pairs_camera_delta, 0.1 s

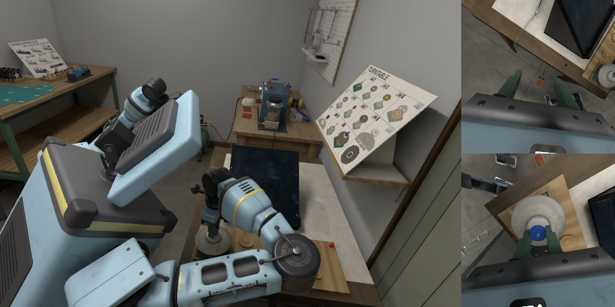R -56 260 832, -8 86 51, 36 -45 82, 29. L -216 -87 1044, 34 75 56, 25 51 -83, 65. Base. Camera 756, 8 -86 -51

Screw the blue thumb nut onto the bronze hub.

R: position x=+1 y=+4 z=+2 rotation rx=-0.1 ry=+0.0 rz=-0.1 grip=-6 | L: position x=+1 y=+0 z=+0 rotation rx=+0.0 ry=+0.0 rz=+0.0 | base forward=+0 left=+0 turn_left=+0.0
